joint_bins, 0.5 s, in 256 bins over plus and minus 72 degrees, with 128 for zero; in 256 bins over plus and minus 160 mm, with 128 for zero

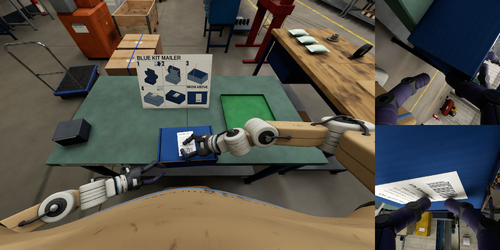R joints 54 34 -90 120 -27 -33 -24, 308 4 106, 25 70 -67, -95 31 -3, 16, tips 0 -17 146, 0 16 146. L joints -12 52 -48 125 -10 -14 -135, 223 101 62, 39 -77 -51, 58 -23 79, 19, tips 0 18 146, 0 -17 147. Torso joints 638. Base. Head -2 56. Camera 84 -2 615, 55 -2 -83, -4 -100 0

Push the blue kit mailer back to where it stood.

129 142 130 135 127 135 126 35 128 128 128 128 128 128 128 128 128 128 128 128 128 40 128 128 128 128 128 128 128 128 128 128 128 128
